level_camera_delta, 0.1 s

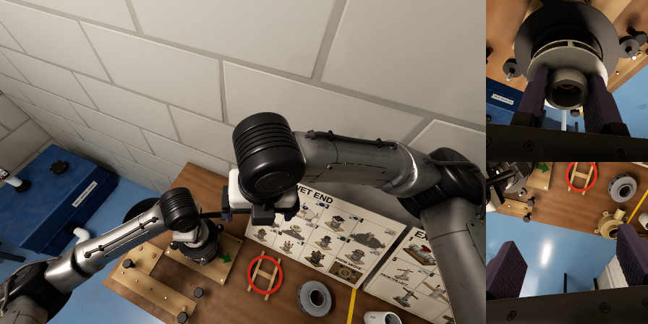R 28 387 149, 0 100 0, 100 0 2, 94. L -142 650 186, 0 100 0, -4 0 -100, 38. Base. Camera 876, 0 84 54, 100 0 0

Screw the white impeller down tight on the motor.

L500498500500535500489 B500500500
